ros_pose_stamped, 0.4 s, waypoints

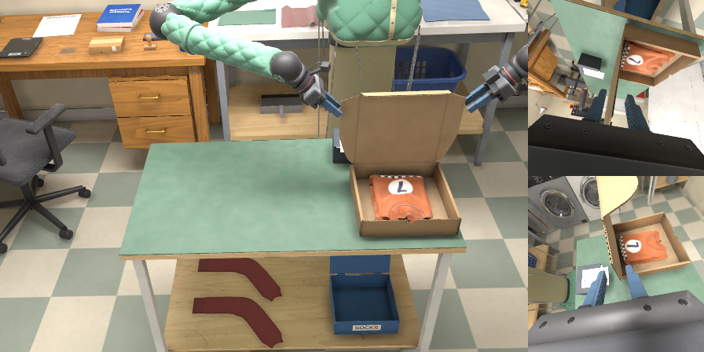R 629 -187 278, 0 72 -70, 100 1 0, 34. L 628 208 279, 0 -72 -69, 100 0 0, 34. Base. Camera 2058 -355 1165, -78 -3 -62, -1 100 -4
right_pose: {position: {x: 0.6295, y: -0.1870, z: 0.2776}, orientation: {x: -0.649, y: -0.653, z: -0.275, w: 0.277}}
right_gripper: {position: 0.0342}
left_pose: {position: {x: 0.6283, y: 0.2080, z: 0.2792}, orientation: {x: 0.650, y: 0.652, z: -0.276, w: 0.276}}
left_gripper: {position: 0.0340}
base: {forward: 0.0000, left: 0.0000, turn_left: 0.000}

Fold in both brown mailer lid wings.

right_pose: {position: {x: 0.6301, y: -0.1500, z: 0.2421}, orientation: {x: -0.649, y: -0.653, z: -0.275, w: 0.277}}
left_pose: {position: {x: 0.6296, y: 0.1701, z: 0.2432}, orientation: {x: 0.650, y: 0.652, z: -0.276, w: 0.277}}
base: {forward: 0.0000, left: 0.0001, turn_left: 0.000}
